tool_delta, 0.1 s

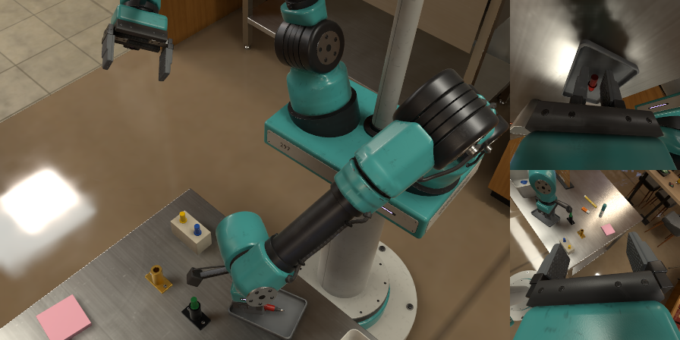R -209 699 859, 1 39 -92, -89 -42 -19, 94. L 8 1016 557, 11 99 -3, 17 1 99, 22. Camera 1043, 1 75 66, 100 -1 0

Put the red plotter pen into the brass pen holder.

L501500507500500500500
